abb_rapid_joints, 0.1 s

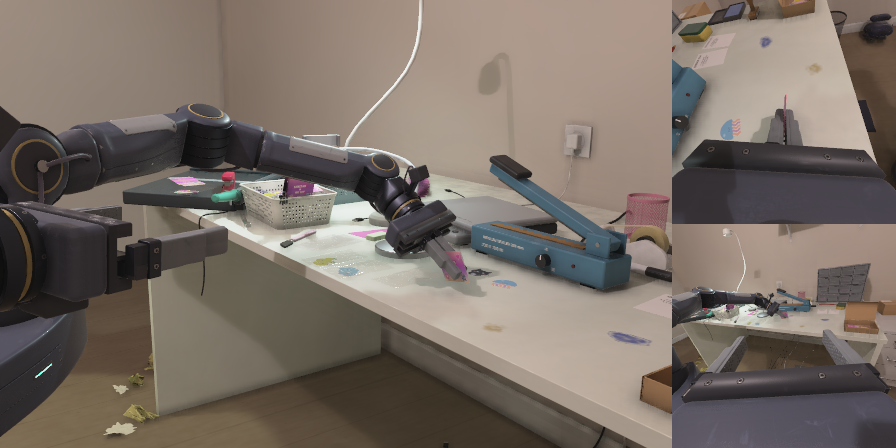R joints 12 19 -6 130 84 70 27, 401 -87 985, 37 93 -7, 93 -37 -2, 110. L joints -115 -69 -119 49 -17 53 80, 627 511 784, 67 -47 -57, -69 -68 -25, 2. Torso joints 427. Camera 651 -592 1120, -19 95 -23, 98 20 0
T_ROB_R: MoveAbsJ [11.7,18.8,-6.2,130.1,83.7,69.6,26.9], vmax, fine, tool0;
T_ROB_R: g_MoveTo 110.0;
T_ROB_L: MoveAbsJ [-114.7,-69.5,-119.3,49.4,-17.5,53.5,80.4], vmax, fine, tool0;
T_ROB_L: g_MoveTo 1.9;
Set_torso [427.5];

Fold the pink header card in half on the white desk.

T_ROB_L: MoveAbsJ [-112.3,-70.8,-115.3,53.2,-19.4,47.0,69.6], vmax, fine, tool0;
T_ROB_L: g_MoveTo 2.6;
